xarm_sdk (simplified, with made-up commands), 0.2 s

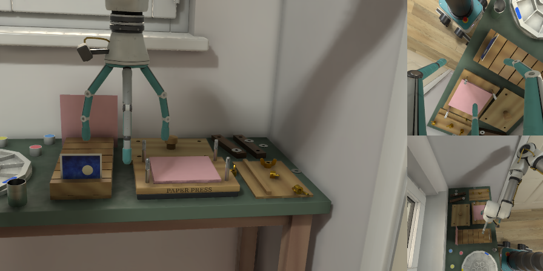R 354 -221 104, -1 0 -100, 98 21 -1, 160, tips 0 -86 199, 74 43 200, -75 43 199. Base. Camera -451 -380 380, 95 2 -30, 4 -100 5
arm.set_servo_cartesian([353.8, -221.3, 103.7, -179.3, -0.2, 102.0])
arm.set_gripper_position(776)
arm.move_thumb(0.0, -86.3, 199.2)
arm.move_index(74.5, 42.9, 199.6)
arm.move_middle(-75.0, 43.1, 199.4)
base.move(0.0, 0.0, 0.0)

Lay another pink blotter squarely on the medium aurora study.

arm.set_servo_cartesian([356.9, -233.1, 101.5, -179.3, -0.2, 101.9])
arm.set_gripper_position(777)
arm.move_thumb(0.0, -85.8, 199.6)
arm.move_index(74.4, 43.1, 199.7)
arm.move_middle(-74.3, 43.0, 199.3)
